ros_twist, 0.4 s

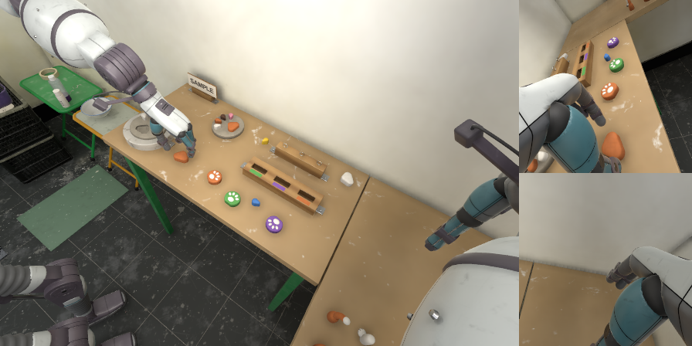R 894 -395 266, 0 0 -100, 100 1 0, 119, tips 21 -14 152, 30 130 154, 6 130 155. L 556 157 47, 0 0 -100, -68 73 0, 35, tips 21 -20 153, 21 -96 154, 9 -55 93. Base. Camera 487 -366 610, 35 48 -80, 87 -49 8

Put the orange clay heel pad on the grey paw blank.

right_twist: {linear: {x: 0.000, y: 0.000, z: 0.000}, angular: {x: 0.00, y: 0.00, z: 0.00}}
right_gripper: {position: 0.119}
right_thumb: {thumb_x: 0.000, thumb_y: 0.000, thumb_z: 0.000}
right_index: {index_x: 0.000, index_y: 0.000, index_z: 0.000}
right_middle: {middle_x: 0.000, middle_y: 0.000, middle_z: 0.000}
left_twist: {linear: {x: 0.004, y: -0.002, z: -0.039}, angular: {x: 0.00, y: 0.00, z: 0.00}}
left_gripper: {position: 0.035}
left_thumb: {thumb_x: 0.000, thumb_y: 0.000, thumb_z: 0.000}
left_index: {index_x: 0.000, index_y: 0.000, index_z: 0.000}
left_middle: {middle_x: 0.000, middle_y: 0.000, middle_z: 0.000}
cmd_vel: {linear: {x: 0.000, y: 0.000}, angular: {z: 0.000}}
